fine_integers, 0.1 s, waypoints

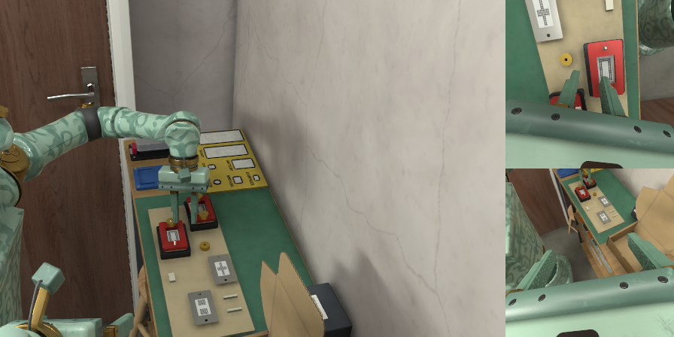R 368 -223 342, 19 78 -59, 98 -12 17, 110. L 479 310 78, 2 -30 -95, -99 15 -7, 31. Base. Camera 530 -745 970, 8 81 -58, 100 -5 6
36762,-22317,34161,-17539,-16952,-10488,11000,47876,30971,7834,18994,-22437,3658,3150,0,0,0

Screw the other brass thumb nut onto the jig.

36777,-22338,34132,-17536,-16956,-10495,11000,49658,29920,6827,20407,-20002,5067,3150,1,-19,-2
